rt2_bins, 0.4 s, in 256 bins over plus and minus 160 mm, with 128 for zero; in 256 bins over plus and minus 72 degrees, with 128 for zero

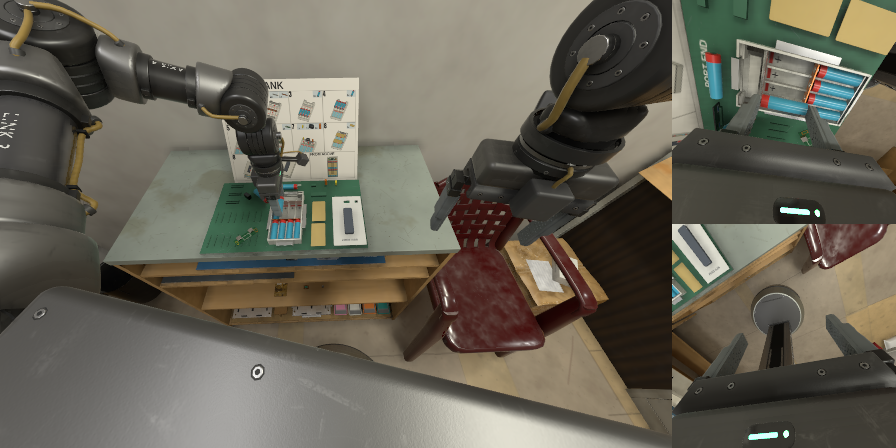R 338 -147 1171, 0 0 -100, 0 -100 0, 110. L 500 262 945, 0 0 -100, -97 -25 0, 64. Base. Camera 122 15 1430, 57 12 -81, 21 -98 0

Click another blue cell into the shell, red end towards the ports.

0 128 128 128 128 128 128 0 129 125 127 128 128 128 128 128 128 128
